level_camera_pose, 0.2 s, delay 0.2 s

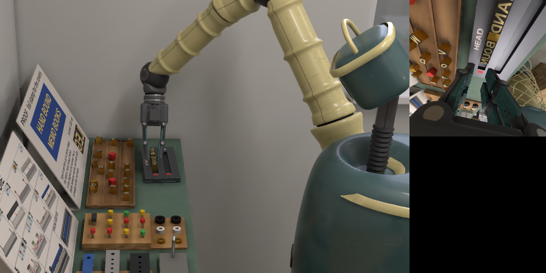R -100 927 1788, 4 88 -47, 100 1 9, 24. Base. Camera 997, 2 43 90, 100 -5 0
R475732697504588453600501509024 B500500500

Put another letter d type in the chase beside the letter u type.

R463729692479590462588500453024
